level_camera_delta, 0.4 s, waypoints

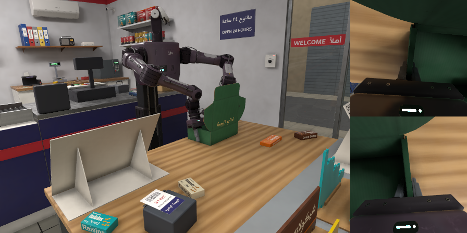R 120 472 1258, 16 94 -31, -75 -9 -65, 17. L 308 455 1441, 0 100 0, -74 0 -67, 9. Base. Camera 493, -1 25 97, 100 5 0

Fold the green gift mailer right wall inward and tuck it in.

R486421514517493502538 L488433509492506493540 B500500500
